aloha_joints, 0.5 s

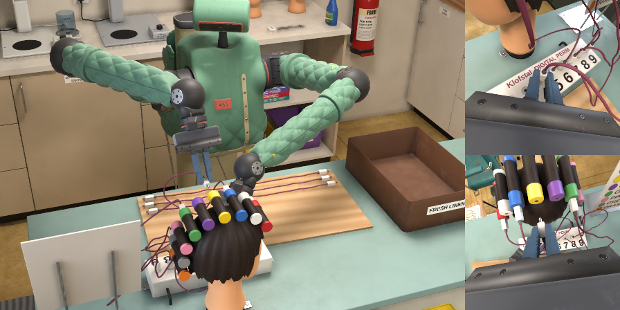R joints -37 134 47 86 -76 62 38, 916 -426 341, 57 -3 -82, -11 -99 -4, 12. L joints 108 1 -107 77 83 -33 37, 889 -367 114, 48 -60 -64, -78 -63 0, 12. Torso joints 510. Base. Camera 2145 -910 1210, -78 35 -52, 41 91 0
[1.893, 0.018, -1.869, 1.348, 1.457, -0.584, 0.654, 0.11, -0.644, 2.337, 0.814, 1.505, -1.320, 1.089, 0.668, 0.11, 0.510, 0.000, 0.000, 0.000]

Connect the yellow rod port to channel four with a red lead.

[1.874, 0.009, -1.901, 1.349, 1.415, -0.551, 0.694, 0.00, -0.695, 2.380, 0.823, 1.408, -1.291, 1.072, 0.617, 0.00, 0.510, 0.000, 0.000, 0.000]
